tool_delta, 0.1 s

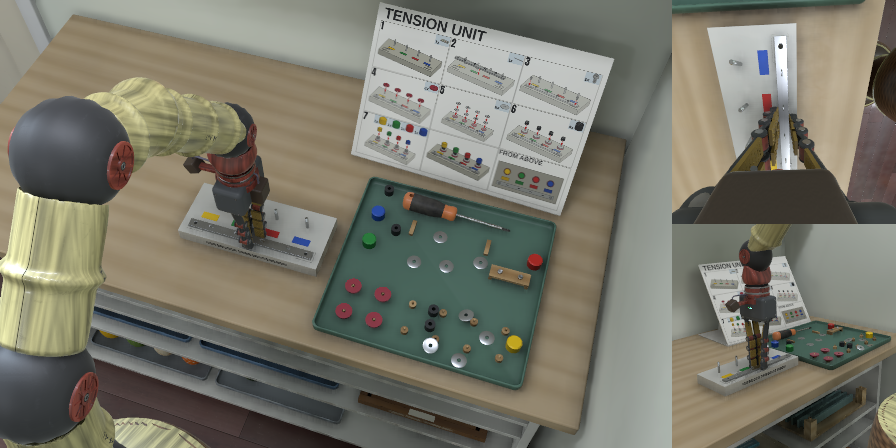R -182 1105 736, 0 100 0, -33 0 -95, 16. Camera 1153, -2 83 56, 100 3 0

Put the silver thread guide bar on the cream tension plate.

R500500500500500500510
